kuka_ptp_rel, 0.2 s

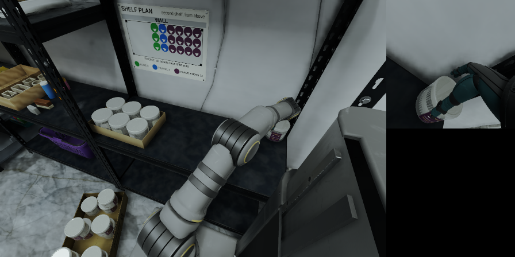R joints 113 49 -4 60 31 28 -38, -173 -612 636, -3 -17 -98, -15 -97 18, 81, tips 13 -12 103, 17 88 105, 3 91 105. Torso joints 207. Base. Head -69 45. Camera -33 81 1182, 25 -66 -71, -94 -35 0

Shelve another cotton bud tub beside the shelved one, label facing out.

PTP_REL {A1 -2.02, A2 -1.71, A3 -3.61, A4 -1.65, A5 -2.63, A6 6.38, A7 4.38}
SET_thumb({thumb_x -0.1, thumb_y 1.5, thumb_z 0.6})
SET_index({index_x 0.0, index_y -1.1, index_z 0.0})
SET_middle({middle_x 0.3, middle_y -0.1, middle_z 0.6})
